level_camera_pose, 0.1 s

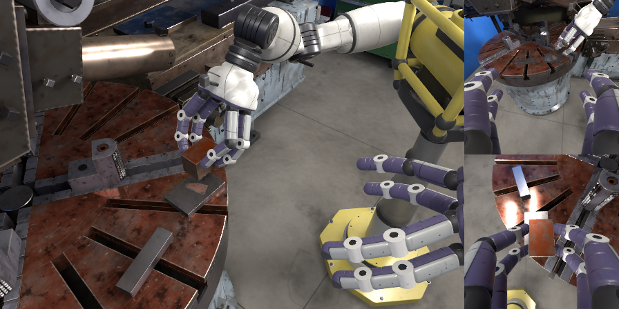R -84 629 655, -40 80 -45, -74 0 67, 51, tips 29 -39 234, 29 38 234, -29 38 234, -29 -38 234. L 210 495 360, -80 47 36, 47 13 87, 202, tips 29 117 235, 29 -117 234, -29 -117 234, -29 117 234. Camera 725, -1 70 72, 100 1 0
R479657414460580455426500567051t500500500i500500500m500500500r500500500 L552624340420547536547513587202t500500500i500500500m500500500r500500500

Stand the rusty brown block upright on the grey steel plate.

R480654410460578452423500564036t500532488i500458482m500459483r500544482 L553624340419547537547513587202
